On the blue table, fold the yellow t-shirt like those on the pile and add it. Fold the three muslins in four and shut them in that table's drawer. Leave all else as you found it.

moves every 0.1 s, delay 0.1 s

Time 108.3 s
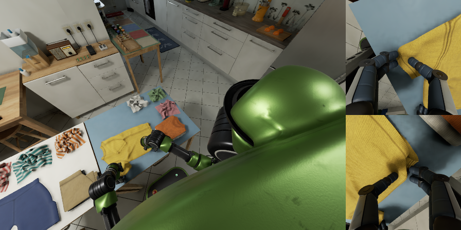C558 R462704307500600500597500475017t500484643i512518645m488518645e557658265 L422704266501600500474500596014t500515642i512484645m488484645e468650174

R497501501t500515493i500486495m500486495 L499500504i500513496m500513496
R497500500t500507498i500492498m500492498 L499499503t500492498i500509498m500508498
R497499500t500505499i500494499m500494499 L499499503
R497499500t500507498i500492498m500492498 L499499503t500491497i500510497m500508497
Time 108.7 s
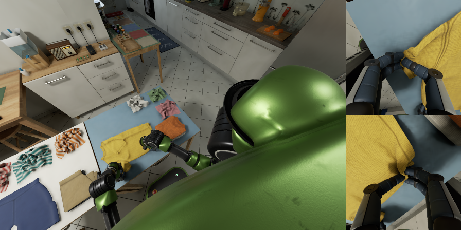C558 R461704307500600500597500475000t500495639i512509642m488509643e556658265 L421704267501600500474500596000t500504639i512493643m488494642e468651175

R497500501t500508498 L499500503t500490496m500509497
R497500501t500510496i500490497m500490496 L500500503t500491497
Rt500511495i500489496m500488495 Lt500492497i500509496m500508497
R498500500m500488495 Lt500494498i500508497m500506498
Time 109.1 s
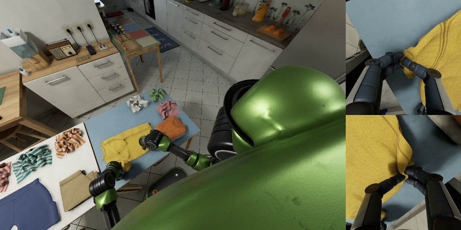C558 R460704307500600500597500475000t500495640i512509644m488509644e555658266 L421704269501600500474500596000t500504640i512492644m488494644e467651176

Rt500510496i500490496m500489496 Lt500497500i500506498m500504499
Rt500508497i500491497m500491497 Lt500499501i500504499m500503500
Lt500500501i500503499m500502500
R500501500t500506498i500492498m500492497 Lt500502502i500502500m500501500
Rt500505498i500493498m500493497 Lt500503502i500501500m500499500
Rt500504499i500495498m500494498 Lt500504502
Rt500502500i500496499m500495499 Lt500503502m500499501
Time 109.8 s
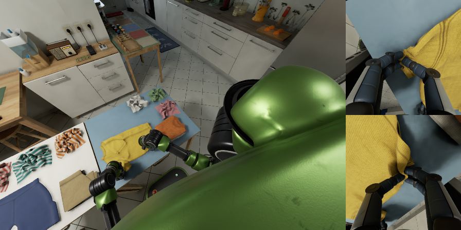C558 R459704307500600500597500475000t500495641i512508644m488509645e554658266 L421704269501600500474500596000t500506643i512492645m488493645e467652176

Rt500501500i500497499m500496499 Lt500503502i500500501m500499501
Rt500500501i500498500m500497499 Lt500503502i500499501m500499501
Rt500499501i500499500m500498499
Rt500498502i500500501m500499500
R500501500t500499501i500499501 Lt500499500i500502499m500502499
R499501500t500501500i500499500m500498499 L499501501t500497499i500504499m500504499
R498501500i500498500
R498501500 L499500502t500497499i500504499
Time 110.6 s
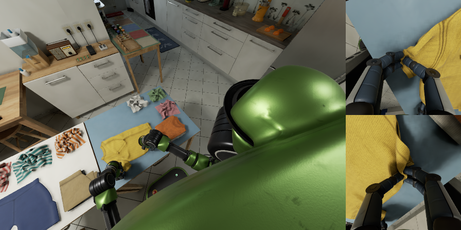C558 R459704307500600500597500475000t500493643i512508645m488508645e554658266 L421703269501600500474500596000t500507644i512493646m488493645e466652176

R498501500 Lm500503499
R498501500 L499500502t500497499
R498501500 L500500502
hold
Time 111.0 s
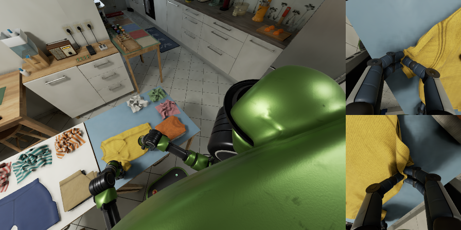C558 R459703307500600500597500475000t500493643i512508645m488508645e553658266 L421703269501600500474500596000t500506644i512493646m488494646e466652177

L500500501
hold
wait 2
R500499501499500500500 L500496501499500500500
R499497501 L499492502
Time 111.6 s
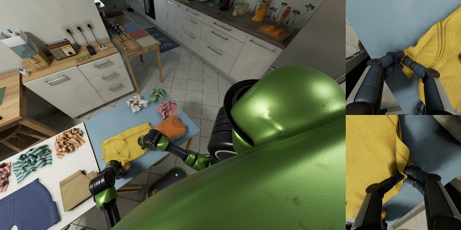C558 R458704307500600500597500475000t500493643i512508645m488508645e553658266 L421703270501600500474500596000t500506644i512493646m488494646e466652177

R499494502498499499500 L498486503498501499500
R498492503498499499500 L498483504
R499491504498499499500 L498480505498501499500
R499491504498499499500 L498479506498501499500
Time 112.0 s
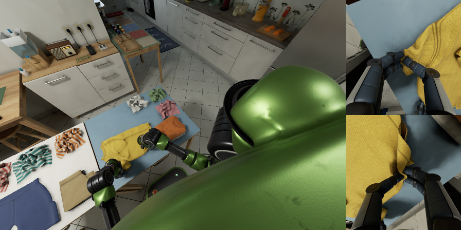C558 R458702308501600499597499475000t500493643i512508645m488508645e552659267 L420700271501600499474502597000t500506644i512493646m488494646e465653179

R499491504498499499500 L497479506498501499500
R498491504498499498500 L496480507498501498500
R498492505497500498500 L495482509497501498500
R497493505496500497500 L494483511495501497500
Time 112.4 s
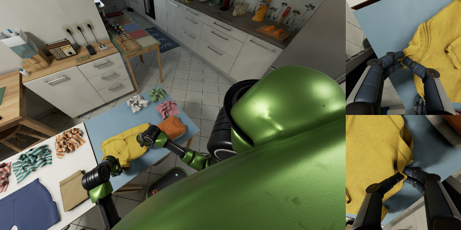C558 R458699309502600496597497476000t500493643i512508645m488508645e549659268 L419693273502600497475504597000t500506644i512493646m488494646e462655184

R497494506494501496500 L493484514494501496500
R496494507494501496500 L492484516494501496500
R496494509494501496500 L491484519494501496500
R495494509494500496500 L490484521494501496500
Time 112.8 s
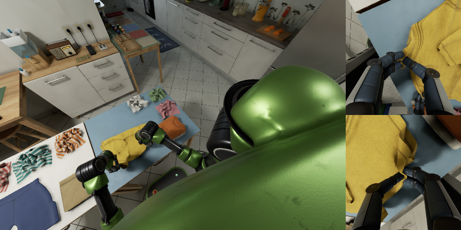C558 R457697311506599491597492476000t500493643i512508645m488508645e543660270 L417688277506599491477511597000t500506644i512493646m488494646e457658194

R495495509494500496500 L489486522494501496500
R496495509494500496500 L488488523494501496500
R496496509494501496500 L488491523494501496500
R496497510494501496500 L488493523494501496500
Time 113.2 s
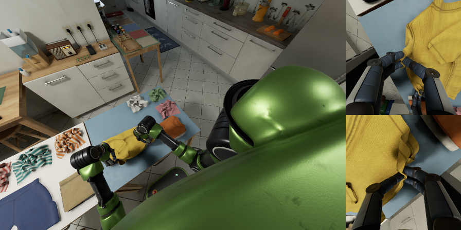C558 R455696314510598484596486477000t500493643i512508645m488508645e537660274 L414683284511598484478518596000t500506644i512493646m488494646e450660207

R495499509494501496500 L488496523494501495500
R495500509493501495500 L488499523493501495500
R495501509493501495500 L488502524493501495500
R495501510492501495500 L487504525493501495500
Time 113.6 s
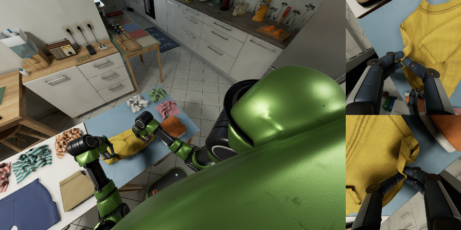C558 R454695317515596476595479477000t500493643i512508645m488508645e531659278 L410682291516596476481527594000t500506644i512493646m488494646e443659219

R495501510493500495500 L487506526493501495500
R495501510493500495500 L487507525493501495500
R495502509493500495500 L488508523493501495500
R496502508493501495500 L489508521493501496500
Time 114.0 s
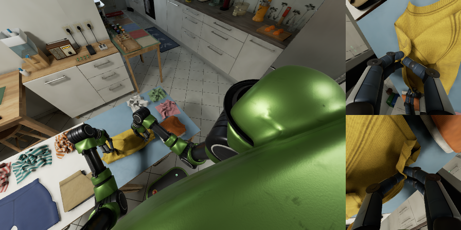C558 R452696320521593468593472478000t500493643i512508645m488508645e525658283 L405684300521592468484536592000t500506644i512493646m488494646e436656231

R496503507493501496500 L490510519494500496500
R497503507494501496500 L491512518495500497500
R497504507495501497500 L492516517495500497500
R498505507495501497500 L492518516495500497500
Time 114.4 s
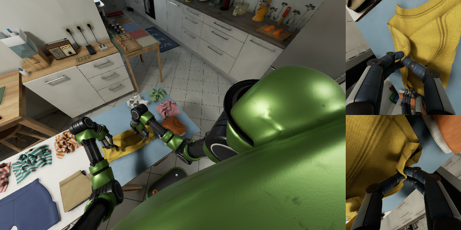C558 R451697323525588460592465480000t500493643i512508645m488508645e520656288 L402687306526588460486544589000t500506644i512493646m488494646e431653240

R497506506495501497500 L493520514495500497500
R498506505495500496500 L493520513496500497500
R498505505496500496500 L494517511496500497500
R499504504496500497500 L495513509496500497500
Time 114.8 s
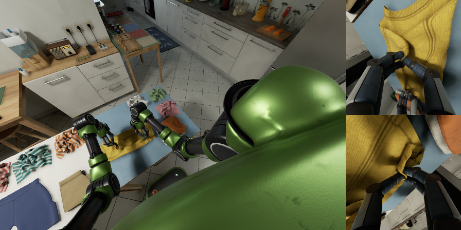C558 R450698325528585455590461481000t500493643i512508645m488508645e516655291 L399694311529585455488550586000t500506644i512493646m488494646e428650246

R499502502497501498500 L498508505
hold
Li500504498
hold
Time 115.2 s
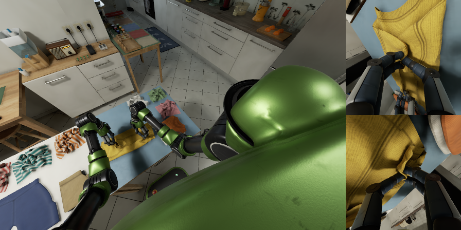C558 R449700326530582452589457483000t500493643i512508645m488508645e514654294 L398697313531582452490553584000t500506644i512493646m488494646e426647250

hold
hold
R500500500t500507497i500494498m500493498 L499501501t500491496i500508497m500507497
R500500501t500515492i500488494m500487494 L498502502t500484491i500514493m500514494
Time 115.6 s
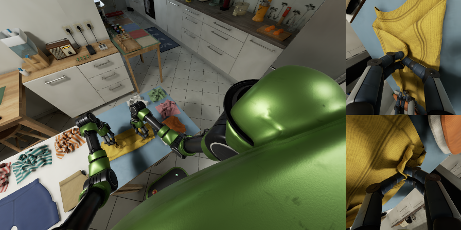C558 R449700326530582451589457483000t500493643i512508645m488508645e514654294 L398697314531582452489553584000t500506644i512493646m488494646e425647250

R499500502t500519489i500484492m500484492 L498503503t500480488i500518491m500517492
R499500502 L498503503m500516492
R499500502t500512494i500489495m500489495 L498502503t500487493i500512494m500510495
R499500502t500501500i500499500m500499500 L498500503t500499499i500502498m500499499
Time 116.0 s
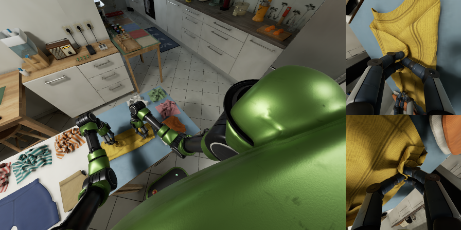C558 R449700326530582451589457482000t500495642i512506645m488507645e514654294 L397698315531582452489553584000t500504643i512494646m488496645e425646251

Rt500492503i500506502m500505502 L499500503t500509502i500494501m500492501
R499499502t500489503i500509502m500508502 L499499503t500510503i500493501m500491502
Rt500488503i500510501m500510501 L499499503t500514503i500490501m500488502
R499499502t500494501i500505500m500505500 L498499502t500507501i500494501m500493501
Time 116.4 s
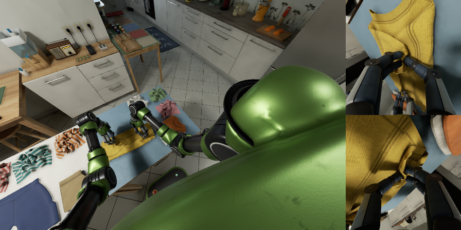C558 R448700327530582451589457482009t500487645i512512647m488512647e513653295 L397699316531582452490553584006t500512645i512489646m488489646e424646252

R499500502t500496500i500504500m500505500 L498499503t500505500i500494500m500494500
R499500503i500503500 L498499503
R498500504t500498500 L497499505t500502500
R497499505t500498500i500502500 L496499507
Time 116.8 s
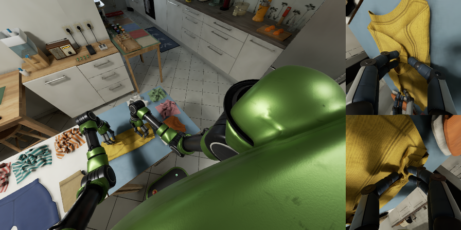C558 R448700328530582451589457483019t500481645i512518647m488518647e512653295 L396698317531582452490553584020t500519645i512482646m488482647e423645254

R495499507m500501500 L494499510m500499500
R494498509i500501500m500501500 L493498512t500501500i500499500m500499500
R493498510 L492498513
R493498511t500499500i500501500m500501500 L492498513t500501500i500499500m500499500
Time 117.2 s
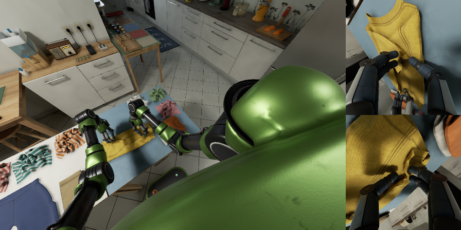C558 R446700331530582451589457483022t500480646i512519647m488519647e510652297 L394698321531582452490553584022t500520646i512481646m488481647e422642257

R493498511 L492497511t500501500
R494497511t500499500i500501500m500501500 L493497509t500501500i500499500m500499500
R495494510503498503500i500501500 L494494506503502502500t500501500i500499500m500499500
R495489509506496505500t500499500i500501500m500501500 L494490503507503503500t500501500i500498500m500498500
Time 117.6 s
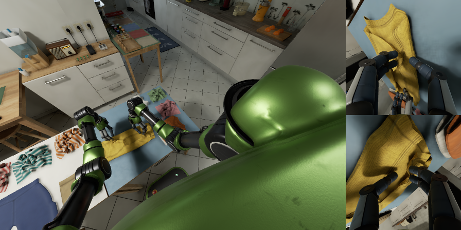C558 R444699335530582451589457483024t500479646i512520647m488520647e508650300 L391698324531582452490553584024t500521646i512480646m488480647e419638261

R496483509508495507500i500501500m500501500 L493483499510504504500t500501500i500499500m500499500
R496477508509495508500t500499500i500501500m500502500 L491478496511505505500t500501500i500499500m500499500
R497472509509495509500t500499500i500501500 L489474494512505505500t500501500i500499500m500499500
R497469509509495509500t500499500i500502500 L488471494512505505500t500502500
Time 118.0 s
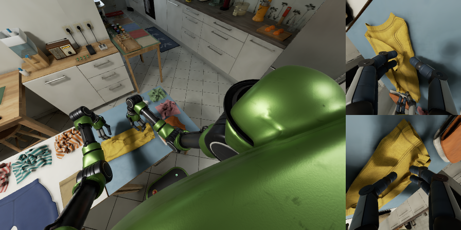C558 R442694338526588460593466484026t500478646i512521647m488521647e508650300 L388693325525588460491543590026t500522646i512479647m488479647e420641258

R498468508509495509500t500499500 L488471493511505504500t500501500i500499500m500499500
R498470507509495508500t500499500m500501500 L488472493511505504500t500501500i500499500m500499500
R499474506509495508500t500499500 L490475494511505504500i500499500m500499500
R499479504508496508500 L492480494511505504500
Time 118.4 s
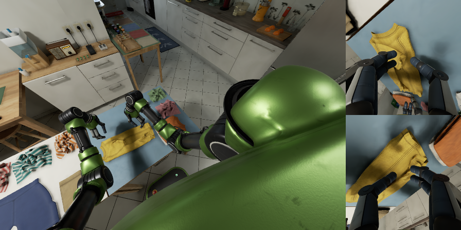C558 R441684341519594471596477486029t500477646i512523647m488522647e509651299 L384684323518594471495530595029t500523646i512478647m488478647e421644252

R500486502506497506500 L496487496
L498493498504502502500
hold
hold
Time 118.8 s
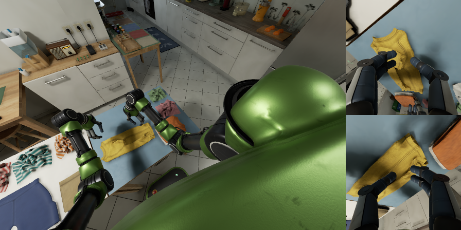C558 R440680343513597478598484488030t500476646i512523647m488523647e511652298 L382680323514597478498522597029t500524646i512477647m488477647e421646249

hold
hold
R493499499502498501500 L503500491502503501500
R484500500503496503500 L504501484504507501500t500501500i500499500m500499500
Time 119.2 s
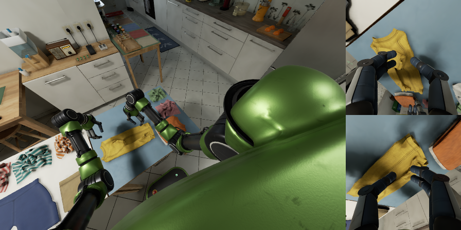C558 R440680342513597478598484488030t500476646i512523647m488523647e511652298 L382680323514597478498522597029t500524646i512477647m488477647e421646249

R474500500504494504500 L506503474506511502500
R467500500504494504500t500499500i500501500m500501500 L507504468506512502500
R462500500505494504500 L509505462506512502500
R459500500505494504500 L509505459506512502500
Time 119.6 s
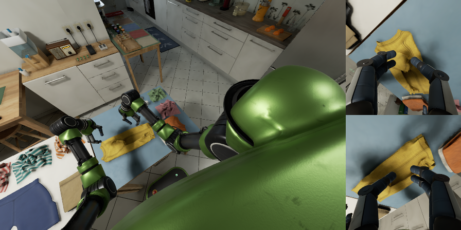C558 R432680343511598483599488494030t500476646i512523647m488523647e508650299 L383681315510598483509516598031t500525646i512477647m488477647e424650242

R457500498505494505500 L510505456506512502500
R457500496505494505500t500499500i500501500m500501500 L510506455506512502500
R460501492505494505500 L510506456506512502500
R462501489505494505500 L510507457506512502500
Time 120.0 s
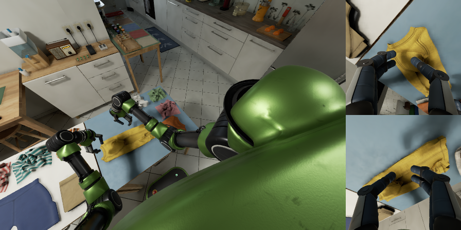C558 R417680343508599489600492500032t500475646i512524647m488524647e500647300 L386683301505599489522509597031t500525646i512477647m488476647e431656230

R466502485503495503500 L509507462506512502500
R467503481502496502500 L509507466506512502500
R468505478500497501500 L507507473506512502500
R466506475500497501500 L506507480505511502500
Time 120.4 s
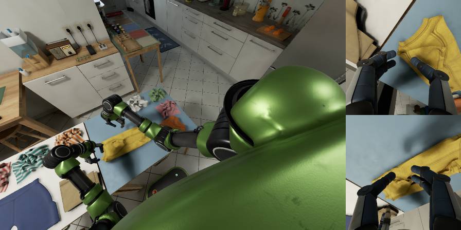C558 R405681338505600493600495506033t500474646i512524647m488524647e494643300 L389685289502600496535503594031t500525646i512477647m488476647e439659219

R465507473500497501500 L505508488504509501500
R465508473500496501500 L504508493502506501500
R465509473500496501500 L504508496501504500500
R466510473500496501500 L504508497500503500500
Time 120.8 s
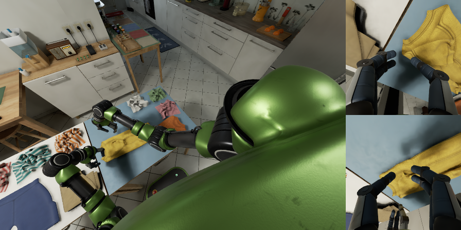C558 R393684330505600493599496510033t500474646i512524647m488524647e487639298 L390688285500600500544500590031t500525646i512477647m488476647e443660214

R468511474500497501500 L505509498500503500500
R471512475500497501500 L505509499
R475512478500497501500 L505509500500502500500
R479511481500497501500 L505509500500502500500
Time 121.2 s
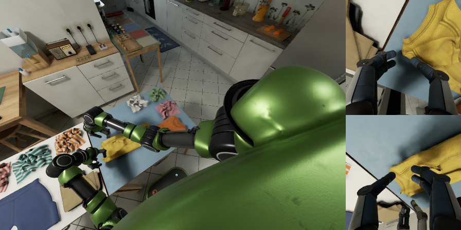C558 R383688321505600493599496513033t500474646i512524647m488524647e479634297 L391691284501600500547500588031t500525646i512477647m488476647e445660213

R484511485500497501500 L504509500500503500500
R490512489500497501500 L504509500
R494512493 L504509500500503500500
R498513495 L503509500
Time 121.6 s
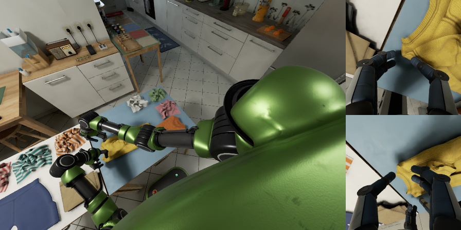C558 R377692317505600493598496517033t500474646i512524647m488524647e474629295 L392695284501600500549499587031t500525646i512477647m488476647e446660213

R500513497 L502509500500502500500
R501514498 L502510500
R501514499 L502511500
R501513499 L501511499
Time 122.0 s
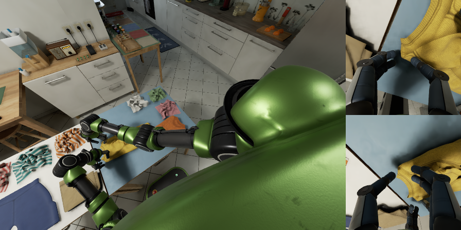C558 R376697316505600493598497518033t500474646i512524647m488524647e473628295 L392698284501600500551499586031t500525646i512477647m488476647e446660212

R501511499 L501509499
R501509499 L501507499
L501504500
hold
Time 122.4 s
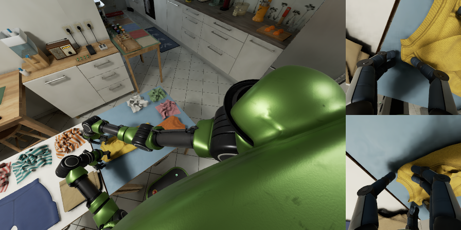C558 R376701315505600493598497517033t500474646i512524647m488524647e472627295 L392701284501600500551499586031t500525646i512477647m488476647e447660212

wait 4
R502499500 L502499500
hold
hold
hold
R502500499 L502500501
R502502499 L502502502
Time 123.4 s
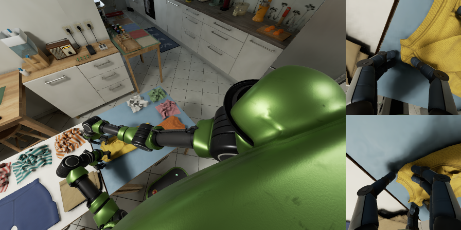C558 R376702316504600493598497517033t500474646i512524647m488524647e471627295 L393702284501600500551499586031t500525646i512477647m488476647e447660212

R503503500 L502503503
R503504500 L502504503
R502504500 L502504502
R502505500t500501500i500499500m500499500 L502504502t500499500i500501500m500501500
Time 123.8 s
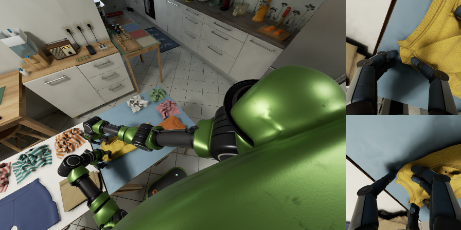C558 R376702316504600493598497517033t500474646i512524646m488524647e471627295 L393703285501600500551499586031t500524646i512477647m488476647e446660212

R504504500t500505499i500497500m500496499 L502503504t500496499i500503499m500504499
R506504501t500504500m500497500 L503503505t500498500i500503500m500504500
R506504501t500505499m500496499 L503502505t500497499i500503499m500504499
R506504501t500511496i500492498m500491497 L503502504t500492498i500508498m500507498
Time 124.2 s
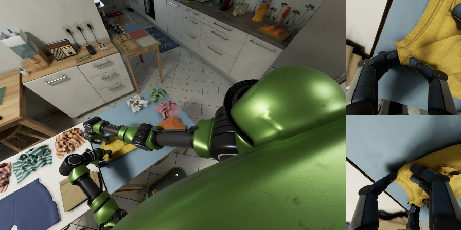C558 R377703316505600493598497517026t500478645i512521645m488521646e471627296 L393703287501600501551499586023t500519644i512479646m488480646e446660213

Rt500520492i500486496m500484495 Lt500502501i500501500m500501500
R505503500t500521490i500484495m500483494 L502501503t500494498i500507498m500507498
R505502500t500515493i500486496m500486495 L502501502t500486494i500513496m500513496
R505501500t500508497i500491498m500491497 L503501503t500481491i500517493m500517493
